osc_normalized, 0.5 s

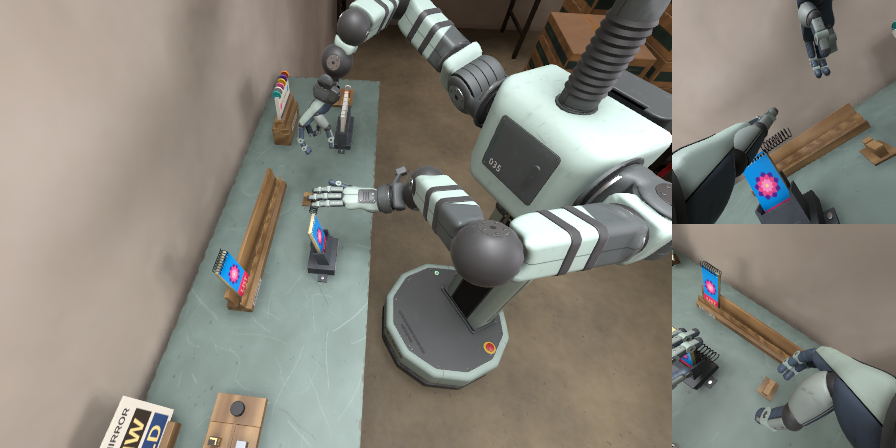R 425 -317 215, -9 46 -88, 81 -48 -34, 50, tips 13 8 105, 20 70 105, 5 71 106, -8 33 55. L 429 -179 135, 34 -43 -83, -83 28 -48, 25, tips 47 -87 62, 22 -120 81, 3 -129 86, -15 -122 82. Base. Camera 648 300 758, -24 -55 -80, -92 40 0

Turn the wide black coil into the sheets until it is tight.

[-0.021, -0.035, 0.017, -0.017, 0.002, 0.010, -0.24, 0.000, 0.000, 0.000, 0.000, 0.000, 0.000, 0.000, 0.000, 0.000, 0.000, 0.000, 0.000, -0.004, -0.022, -0.088, 0.000, 0.000, 0.000, 0.39, 0.000, 0.000, 0.000, 0.000, 0.000, 0.000, 0.000, 0.000, 0.000, 0.000, 0.000, 0.000, 0.000, 0.000, 0.000]
